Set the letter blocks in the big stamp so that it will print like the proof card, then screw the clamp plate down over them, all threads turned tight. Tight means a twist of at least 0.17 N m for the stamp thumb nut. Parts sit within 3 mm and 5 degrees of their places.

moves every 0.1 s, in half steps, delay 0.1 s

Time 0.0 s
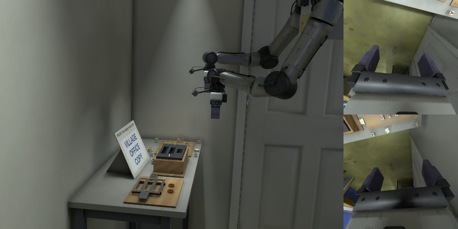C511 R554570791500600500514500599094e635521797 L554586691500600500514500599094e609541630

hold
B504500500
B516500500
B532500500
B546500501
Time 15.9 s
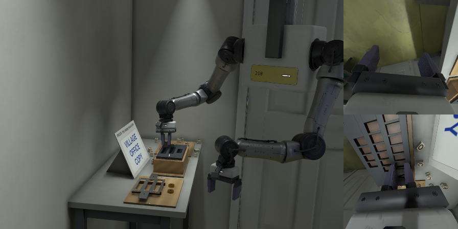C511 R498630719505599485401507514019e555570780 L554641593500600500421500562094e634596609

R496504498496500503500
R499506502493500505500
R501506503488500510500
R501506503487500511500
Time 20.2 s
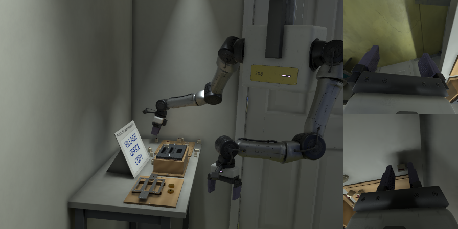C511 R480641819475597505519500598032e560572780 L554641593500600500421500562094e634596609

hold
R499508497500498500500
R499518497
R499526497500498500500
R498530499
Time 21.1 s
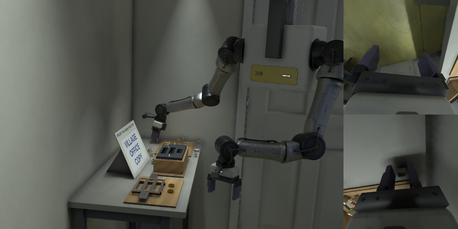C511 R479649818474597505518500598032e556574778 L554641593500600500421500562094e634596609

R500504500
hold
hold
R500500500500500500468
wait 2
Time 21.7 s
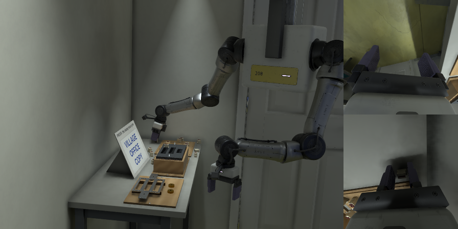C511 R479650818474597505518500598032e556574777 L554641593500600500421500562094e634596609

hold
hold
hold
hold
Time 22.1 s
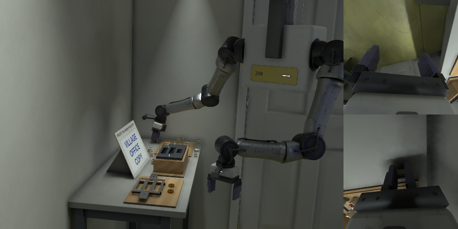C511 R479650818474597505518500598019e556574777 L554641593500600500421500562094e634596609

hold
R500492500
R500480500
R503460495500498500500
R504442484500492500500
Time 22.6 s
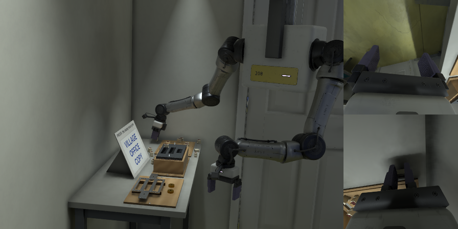C511 R479647818474597505518500598019e557574778 L554641593500600500421500562094e634596609

R508426459498484499500
R511416434496474498500
R518416404497462496500
R522426383497454496500
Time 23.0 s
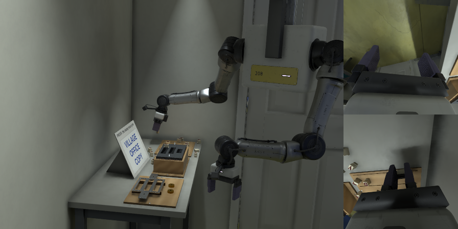C511 R481631808475597501504500600019e567570782 L554641593500600500421500562094e634596609

R524444371496450495500
R525462369496448495500
R525480369498448495500
R525494369498448495500
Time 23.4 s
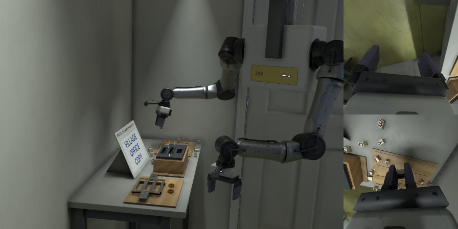C511 R487621782479597492469501595019e577566785 L554641593500600500421500562094e634596609

R525500369498448495500
R525502369498448495500e489508495
R524502371498448495500
R525500369498448495500
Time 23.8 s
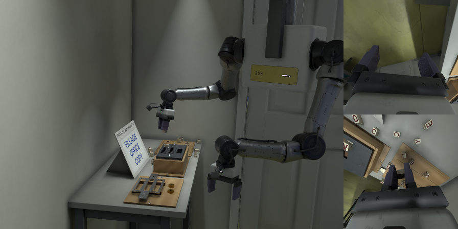C511 R493620756487598486437503578019e578566785 L554641593500600500421500562094e634596609

R524500371500450496500
R526500371500450496500
R526500371500448496500
R525500373502448496500
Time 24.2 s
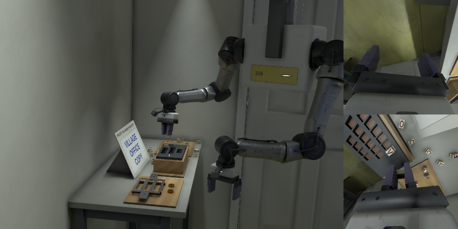C511 R499620729496598483414505551019e569568784 L554641593500600500421500562094e634596610

R522500383502452496500
R519502397502458496500e429524468
R514514424502470496500
R511524447501480498500
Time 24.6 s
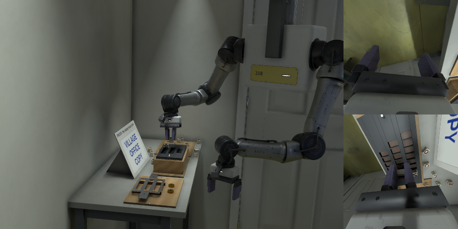C511 R504621707503599485402506521019e554572779 L554641593500600500421500562094e634596610

R507528474500490500500
R502524492
R500516500
R500510500
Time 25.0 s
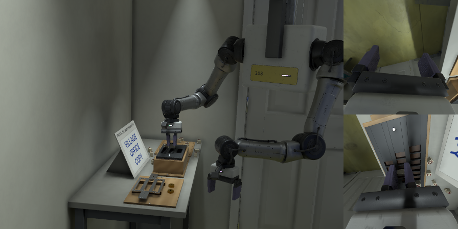C511 R505626702505599485401507515019e551575775 L554641593500600500421500562094e634596609

hold
hold
hold
R497502501500498500500
R498506499
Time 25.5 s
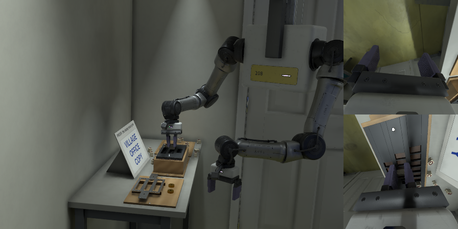C511 R505627702504599485401507515019e551575775 L554641593500600500421500562094e634596609

R500510500
R500510500
R500508500
R500506500
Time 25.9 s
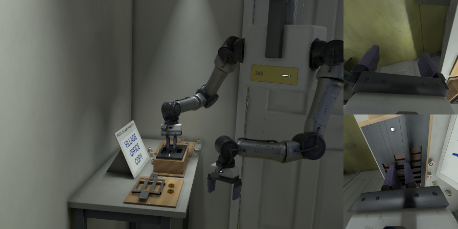C511 R505629702505599485401507514019e551576774 L554641593500600500421500562094e634596609

R499504497
R497502496
R496502495497500501500
R496504498496500503500
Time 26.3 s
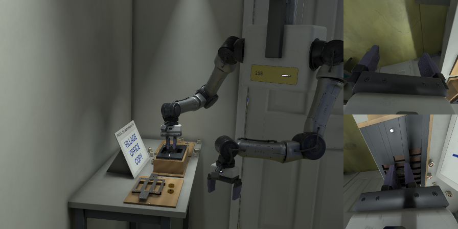C511 R504630701505599485401507514019e551576774 L554641593500600500421500562094e634596610

R499504502493500505500
R501506503489500508500
R501506503488500510500
R501506503488500510500
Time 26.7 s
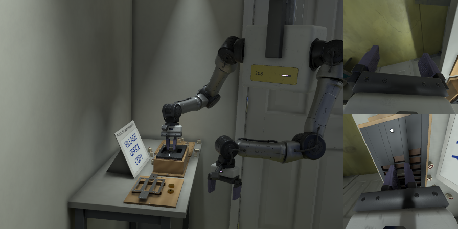C511 R505631702501598479401504513019e553576775 L554641593500600500421500562094e634596609

R501504503491500509500
R501504503
R500504500499500502510
R500502500500500500507
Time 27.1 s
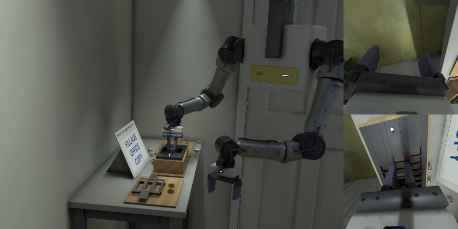C511 R505632702496597474401500513019e558575776 L554641593500600500421500562094e634596609

hold
hold
hold
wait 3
R500490500
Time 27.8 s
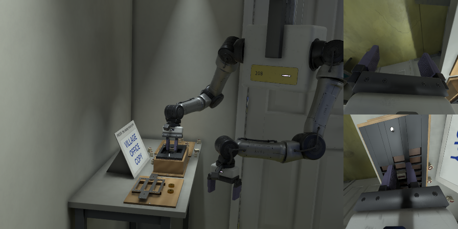C511 R505632702496597474401500513026e558576776 L554641593500600500421500562094e634596609

R500480500
R499468502
R496464503501500498506
R481472506503508499500
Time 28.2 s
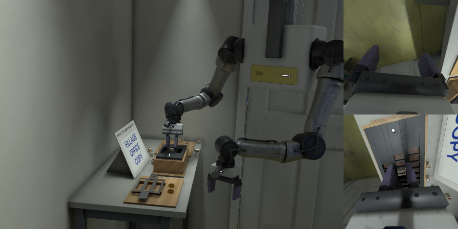C511 R505627702496597474401500513026e557574777 L554641593500600500421500562094e634596609

R461484514505520498500e489508490
R436494532508536497500
R418500550511552497500
R412502572513564493500
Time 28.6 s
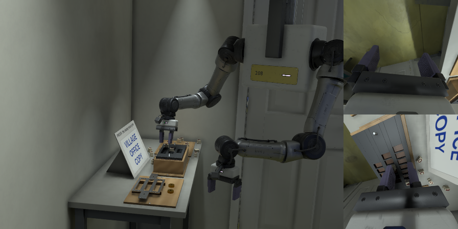C511 R495624707494598479405500531032e555575776 L554641593500600500421500562094e634596610

R419502587514570491500
R443508601514574489500
R466518611513574489500
R490536616511570488500
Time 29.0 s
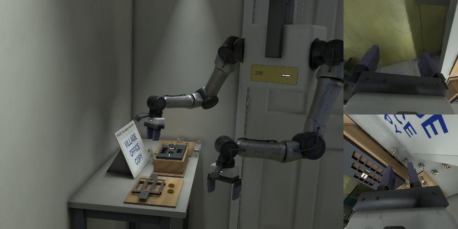C511 R480625725493599492432501574032e551577773 L554641593500600500421500562094e634596610

R506554611508562488500
R515566589507546490500
R517568563504532493500
R510552532502516496500
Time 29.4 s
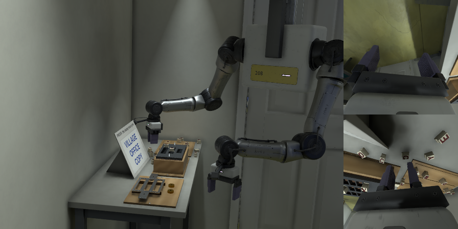C511 R480636745499600499466501594032e557579772 L554641593500600500421500562094e634596610

R505534512
R502514501502500501500
R500504500
hold
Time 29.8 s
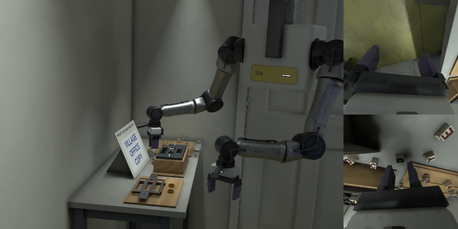C511 R481642748500600500470500595032e558580771 L554641593500600500421500562094e634596610

hold
R500508500500504500500
R503518499500508500500
R503528499
R502530501
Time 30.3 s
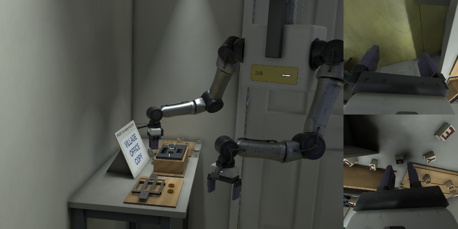C511 R481644748500600500473500596032e558581770 L554641593500600500421500562094e634596610

R500528500
R500524500
R500516500
R500510500
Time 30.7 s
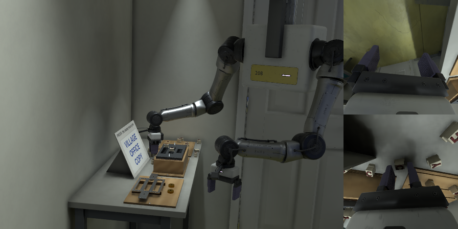C511 R482650748500600500474500596032e558583768 L554641593500600500421500562094e634596610

hold
R500502500
R500500500500500500468
hold
R500500500
hold
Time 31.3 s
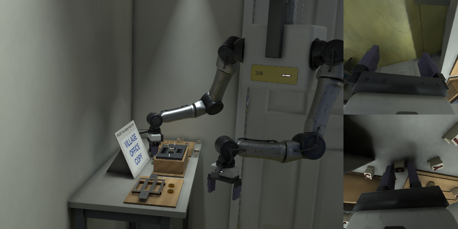C511 R481651748500600500474500596032e558583768 L554641593500600500421500562094e634596610

hold
hold
hold
hold
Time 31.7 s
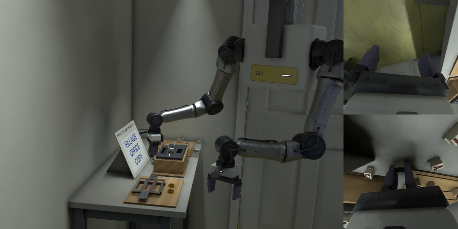C511 R481651748500600500474500596019e558583768 L554641593500600500421500562094e634596610

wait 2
R500492500
R501480498e505500503
R502458496500504500500e510498507
R505440491500512500500
R509424478499526502500
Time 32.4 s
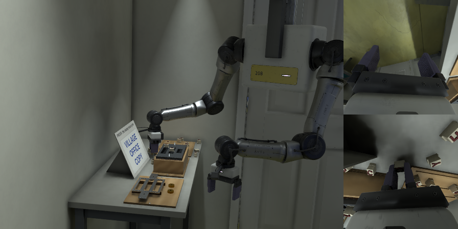C511 R482647748500600500475500597019e559583768 L554641593500600500421500562094e634596610

R513414462498542504500
R522416444496558503500
R528426433496570503500
R529446427498578504500
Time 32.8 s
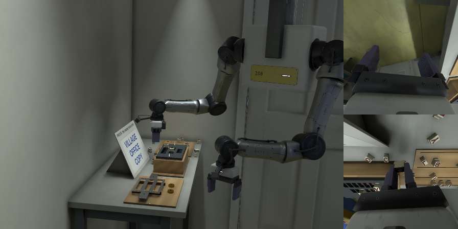C511 R485630741498600499502501600019e563585767 L554641593500600500421500562094e634596609

R529466427500580504500
R529484427499580506500
R530494428501580507500
R530500428502580505500
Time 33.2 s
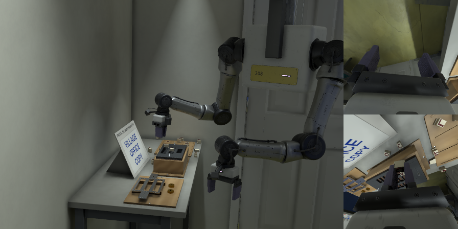C511 R491622726494600500555503583019e569595751 L554641593500600500421500562094e634596609

R530500428503580504500
R529500430503580504500
R529500430504578505500
R529502434504572505500
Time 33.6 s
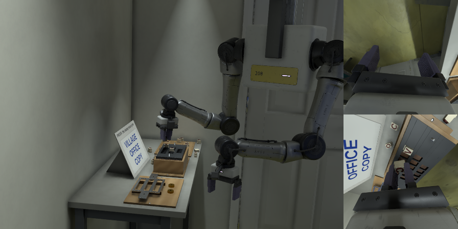C511 R498621711492599506592505540019e576603728 L554641593500600500421500562094e634596609

R526502441503564504500
R519512458504548502500
R512524472502532501500
R506528488502516501500
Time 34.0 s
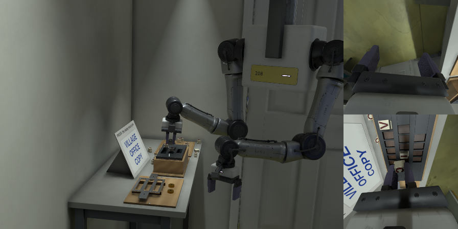C511 R503622700494599512600507495019e582604709 L554641593500600500421500562094e634596610

R503524495500506500500
R500518500
R500510500
hold
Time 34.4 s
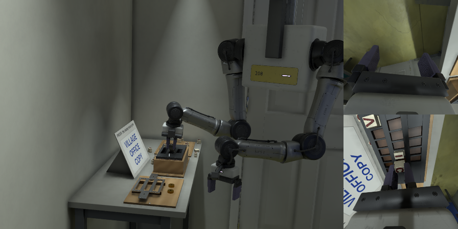C511 R504627698495599513599507487019e584604706 L554641593500600500421500562094e634596609

hold
hold
R500502500
R500506500
R500508500
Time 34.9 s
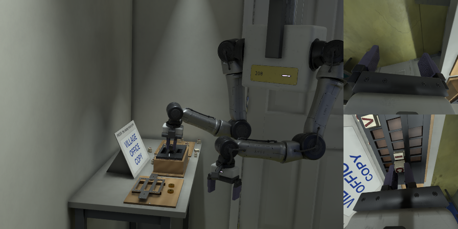C511 R504628698494599513599507488019e584604706 L554641593500600500421500562094e634596609

R500510500
R500510500
hold
R501504498e501498507
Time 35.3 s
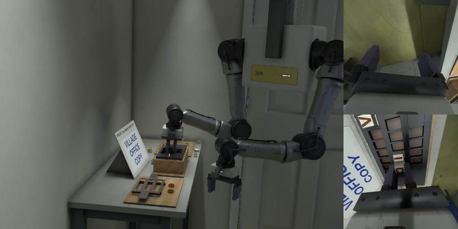C511 R504630698495599513599507488019e585604706 L554641593500600500421500562094e634596609

R502502496
R505502496
R504504497496500498500
R501504498495502497500
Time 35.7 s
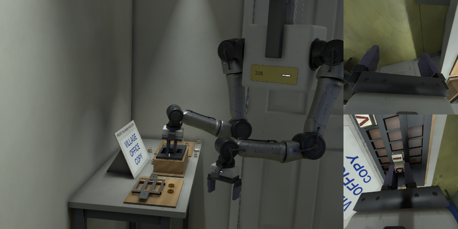C511 R505631697495599513599507488019e585604706 L554641593500600500421500562094e634596610

R500506500489502495500
R497506501485500494500
R497508501485500494500
R497506501487500495500
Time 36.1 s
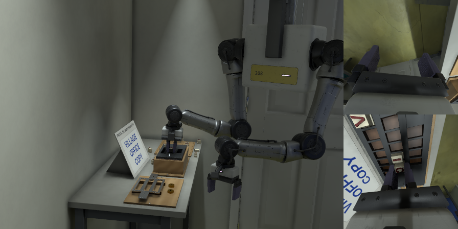C511 R504632698498600506599503487019e584604706 L554641593500600500421500562094e634596610

R499504502
R499504502498500499510
R500504500500500500507
hold
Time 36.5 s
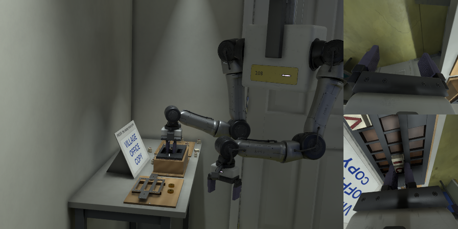C511 R504633698500600500599500487019e584604706 L554641593500600500421500562094e634596610

hold
hold
hold
hold
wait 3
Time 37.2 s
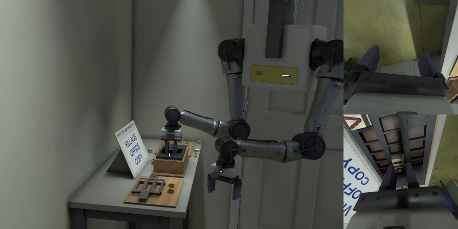C511 R504633698500600500599500486026e584604706 L554641593500600500421500562094e634596610

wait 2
R500490500
R500480500
R497468501
R498462504500500500506
